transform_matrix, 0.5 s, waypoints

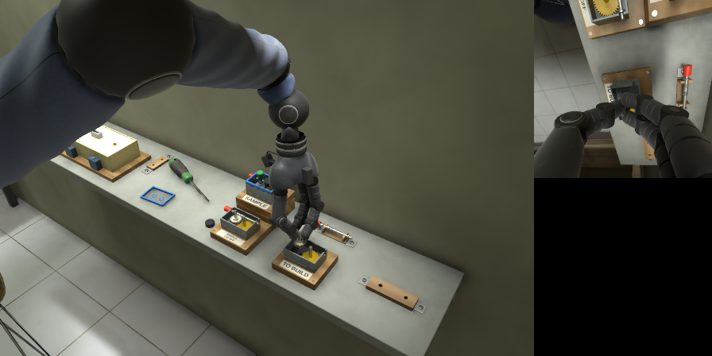R 585 -640 99, -14 -16 -98, 97 -24 -10, 0, tips 0 -10 176, 15 6 177, -15 9 179. Base. Camera -1 -1021 758, 63 49 -60, 59 -81 -4
matrix: 0.223 0.965 -0.138 0.585 0.957 -0.244 -0.159 -0.640 -0.187 -0.096 -0.978 0.099; gripper: 0.000; thumb: 0.000 -0.010 0.176; index: 0.015 0.006 0.177; middle: -0.015 0.009 0.179
base: 0.000 0.000 0.000

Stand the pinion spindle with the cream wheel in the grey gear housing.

matrix: 0.348 0.921 -0.174 0.586 0.914 -0.374 -0.156 -0.640 -0.208 -0.105 -0.972 0.094; thumb: 0.000 -0.006 0.175; middle: -0.015 0.002 0.175
